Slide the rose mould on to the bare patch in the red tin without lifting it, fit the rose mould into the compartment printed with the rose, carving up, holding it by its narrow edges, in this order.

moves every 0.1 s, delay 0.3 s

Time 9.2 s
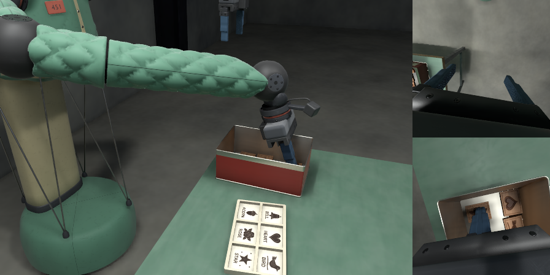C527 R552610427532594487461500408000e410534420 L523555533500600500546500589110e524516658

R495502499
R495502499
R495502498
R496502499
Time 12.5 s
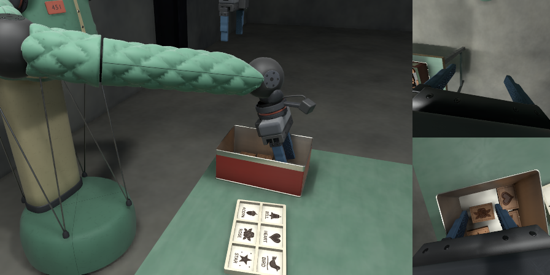C527 R549609427531594486460500408061e407533418 L523555533500600500546500589110e524516658

R499501500
R499504500
R499505500
R499504500
hold
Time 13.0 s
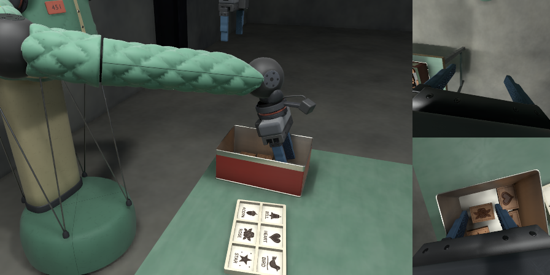C527 R549609427531594486460500408061e407533418 L523555533500600500546500589110e524516658

hold
hold
R499498501500500500494
hold
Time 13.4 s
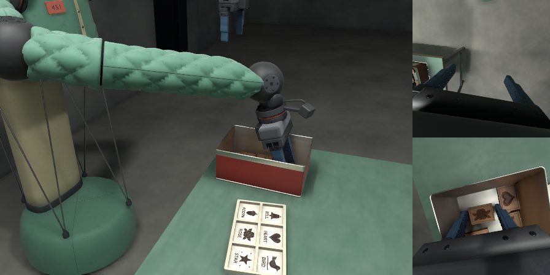C527 R549611427531594486460500408061e407534418 L523555533500600500546500589110e524516658

hold
R499499501500500500494
hold
R499499501500500500494
hold
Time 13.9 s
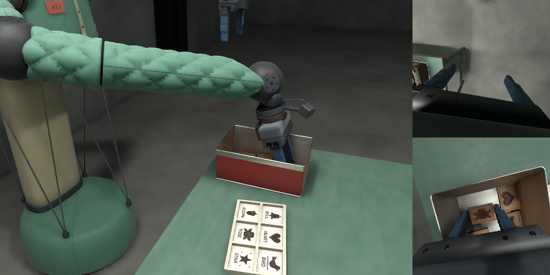C527 R549611427531594486460500408054e407534418 L523555533500600500546500589110e524516658

hold
R499493500
R499486500
R499478500
R498473500
R498465499
R498461498e506485503
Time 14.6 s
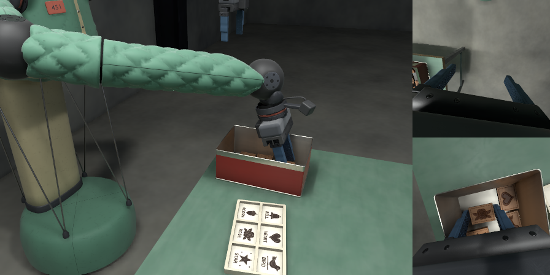C527 R549609427531594487460500408054e407533418 L523555533500600500546500589110e524516658

R495461493
R491466485499499501500
R483479470499497502500
R477490458499496502500
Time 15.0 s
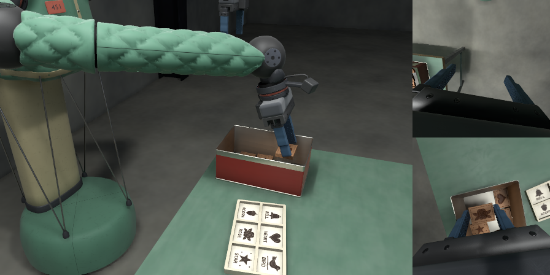C527 R549595426531594486460500408054e406526416 L523555533500600500546500589110e524516658

R474498453500496503500
R473499452499496503500
R474499454499495503500
R474499453499495503500
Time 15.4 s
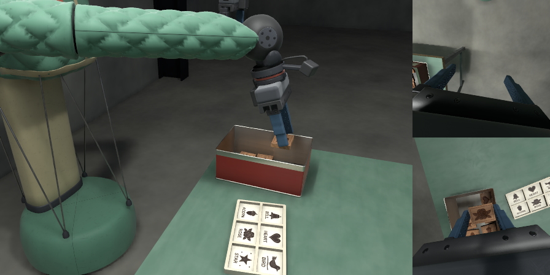C527 R542586414530595486463498407054e398522412 L523555533500600500546500589110e524515658

R474501454498495503500
R475505457498495503500e494505497
R481512467499496503500e501507501
R485519474499497502500e504511502
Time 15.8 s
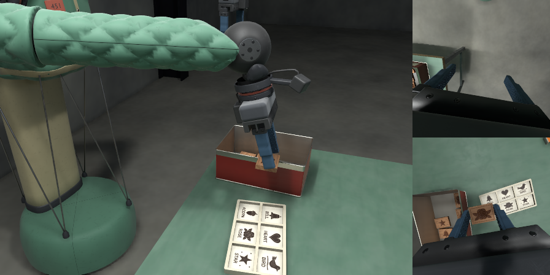C527 R530586394526596488470496405054e389522407 L523555533500600500546500589110e524515658

R490526483499498501500 L500497502
R493532490499498501500
R497528496
R498523500500499501500
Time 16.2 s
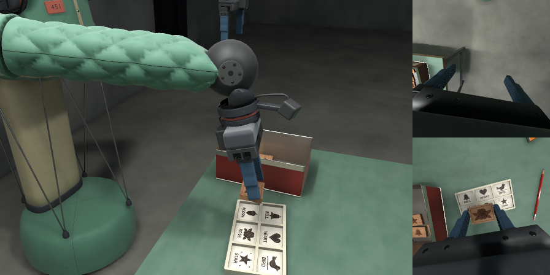C527 R521592378523597488477493403054e383524405 L523554533500600500546500589110e524515658

R499511501
hold
L499498501
hold
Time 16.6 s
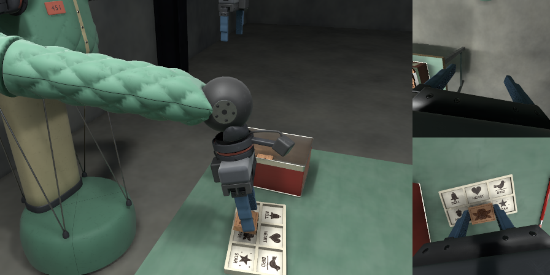C527 R520605374522597488479493403054e383529405 L523555533500600500546500589110e524516658

R499498501
hold
R499499501
R500501502
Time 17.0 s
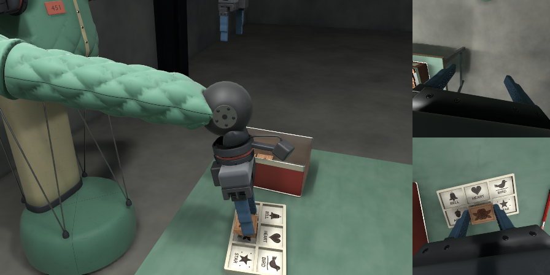C527 R519606374522597488479493402054e384530406 L523555533500600500546500589110e524516658

R500503502
R499503502499500499500
R499503502
R499502502
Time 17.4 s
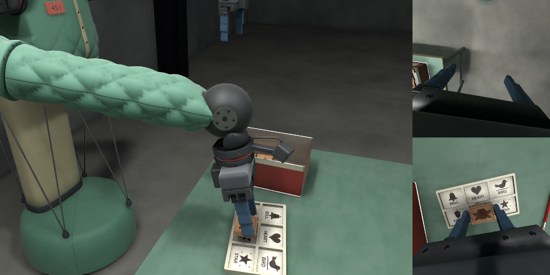C527 R520607375522597488479493402054e384530406 L523555533500600500546500589110e524516658

R501500502
R502499503
R501499503502500497500 L500499502
R499500501503500493500
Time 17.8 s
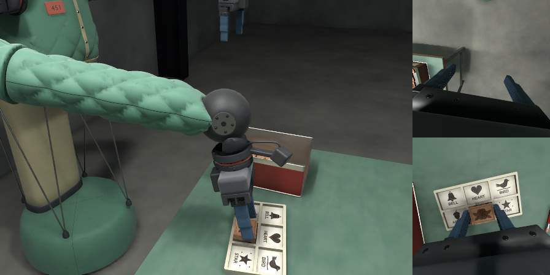C527 R520609375522597487479492403054e383531406 L523555533500600500546500589110e524516658

R497500500504500492500
R497500500503500493500
R499500500502500495500
R500501501
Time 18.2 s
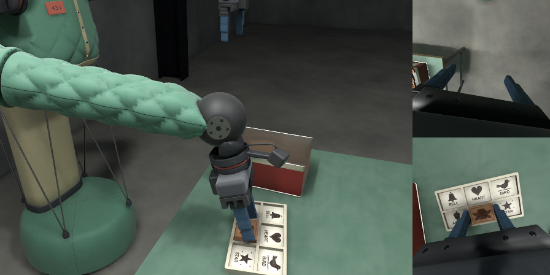C527 R520610375528595490479496402054e381533405 L523555533500600500546500589110e524516658

hold
hold
hold
R498500501500500500510
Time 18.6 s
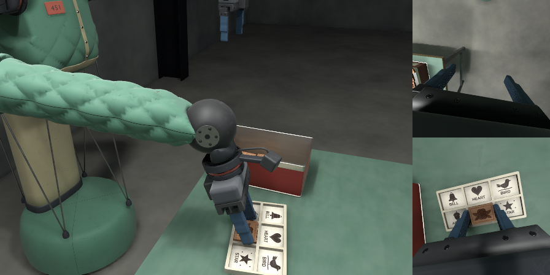C527 R520611375534594493479500402054e378535404 L523555533500600500546500589110e524516659

R498499501
hold
hold
R500496502
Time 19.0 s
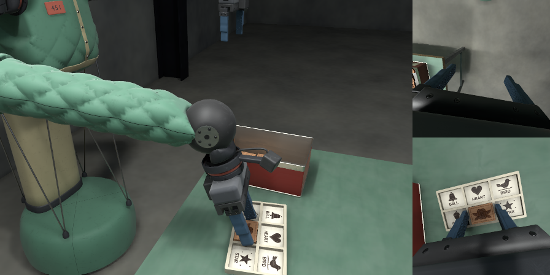C527 R520611375534594493479500402064e378535404 L523555533500600500546500589110e524516658

R500490502
R499483501
R497478501
R496474502
R494467503
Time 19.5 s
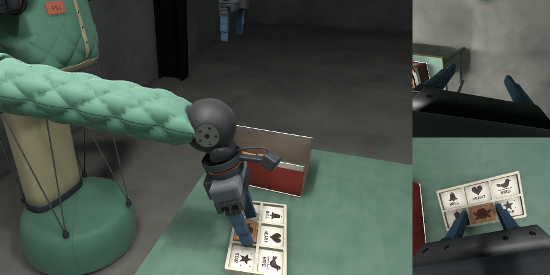C527 R520610375534594493479500402064e377534404 L523555533500600500546500589110e524516658

R492461503500500500540
R492457503500500501540
R492459502500500501540e503485501
R494464503500499500540 Le501505494
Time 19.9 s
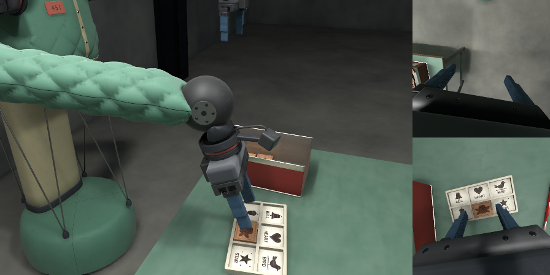C527 R518599375534594493479500402064e374530402 L523555533500600500546500589110e524516658

R496471502500500500523e505492502
R497486502
hold
hold
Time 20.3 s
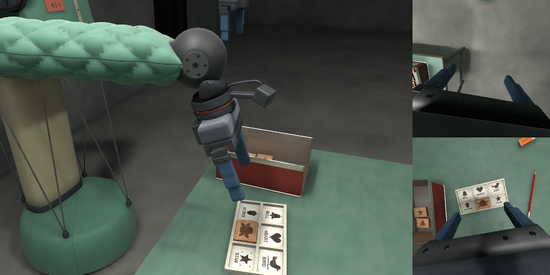C527 R515582376534594493479500402106e370523401 L523554533500600500546500589110e524515659

hold
hold
hold
hold
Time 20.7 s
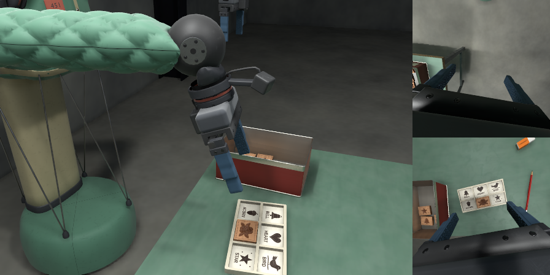C527 R515579376533594493479500402110e370521401 L523555533500600500546500589110e524516659

hold
R500497502
hold
hold
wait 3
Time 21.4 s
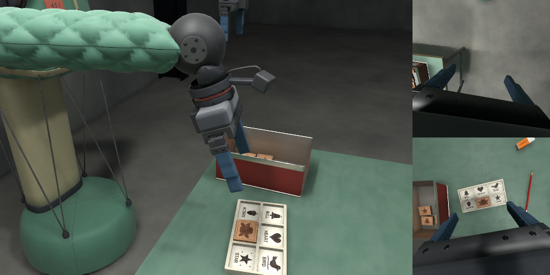C527 R515578376533594493479500402110e370521401 L523555533500600500546500589110e524516659

hold
hold
hold
hold
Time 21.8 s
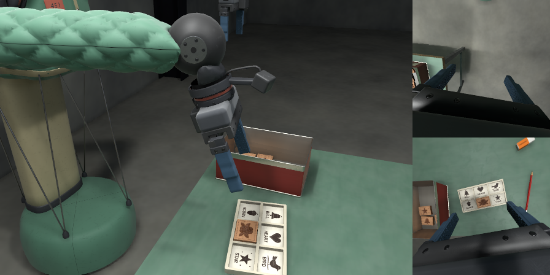C527 R515578376533594493479500402110e370521401 L523555533500600500546500589110e524516659

hold
hold
hold
hold
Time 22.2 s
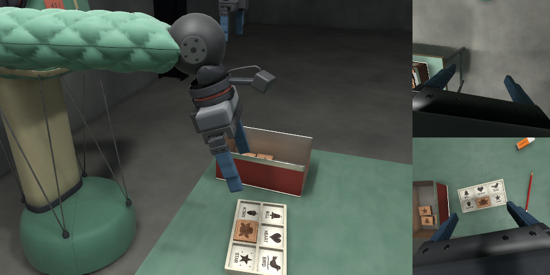C527 R515578376533594493479500402110e370521401 L523555533500600500546500589110e524516659

done
